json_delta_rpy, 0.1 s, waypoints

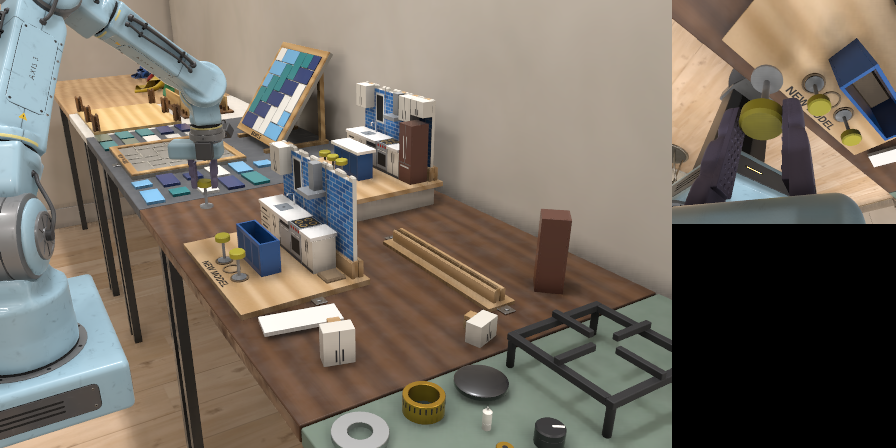R 451 311 157, 0 1 -100, 86 -51 -1, 29. Base. Camera 88 -906 568, 44 82 -38, 88 -48 -2

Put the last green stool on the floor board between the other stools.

{"arm": {"position": {"x": 0.2, "y": -38.5, "z": -0.3}, "rotation": {"roll": 0.1, "pitch": 0.5, "yaw": -0.2}, "grip": 0.32}, "base": {"forward": 0.0, "left": 0.4, "turn_left": 0.0}}
